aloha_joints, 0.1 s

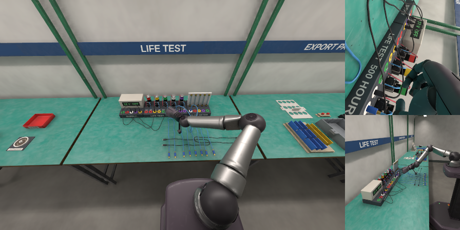R joints 39 80 64 103 -3 -29 -141, 679 136 110, 88 -16 -46, 19 98 4, 11, tips 17 28 107, 17 66 108, 6 43 74, -10 40 66, -21 39 60. Torso joints 701. Base. Camera 22 151 785, 67 -2 -74, -3 -100 0
[0.680, 1.405, 1.120, 1.797, -0.058, -0.512, -2.462, 0.12, 0.017, 0.028, 0.107, 0.017, 0.066, 0.108, 0.006, 0.043, 0.074, -0.010, 0.040, 0.066, -0.021, 0.039, 0.060, 0.701, 0.000, 0.000, 0.000]

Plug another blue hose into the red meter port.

[0.725, 1.308, 1.141, 1.941, 0.004, -0.574, -2.451, 0.12, 0.017, 0.028, 0.107, 0.017, 0.065, 0.108, 0.006, 0.043, 0.074, -0.010, 0.040, 0.066, -0.021, 0.039, 0.060, 0.701, 0.000, 0.000, 0.000]
